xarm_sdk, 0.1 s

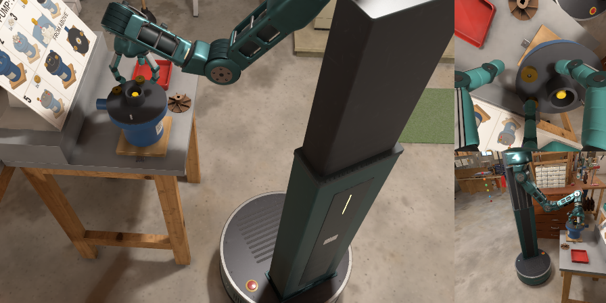R 382 355 208, 0 0 -100, -90 44 0, 80, tips 0 -49 152, 41 24 153, -42 24 153. Base. Camera -533 507 1050, 54 -25 -81, -42 -91 0
arm.set_servo_cartesian([382.4, 355.5, 208.3, -179.9, 0.4, -116.0])
arm.set_gripper_position(462)
arm.move_thumb(0.0, -49.2, 152.4)
arm.move_index(41.4, 23.9, 152.8)
arm.move_middle(-41.8, 24.1, 153.0)
base.move(0.0, 0.0, 0.0)

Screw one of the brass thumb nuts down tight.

arm.set_servo_cartesian([375.9, 358.4, 212.2, -179.8, -0.2, -115.2])
arm.set_gripper_position(647)
arm.move_thumb(0.0, -66.2, 152.4)
arm.move_index(57.4, 32.9, 152.8)
arm.move_middle(-57.8, 33.1, 153.0)
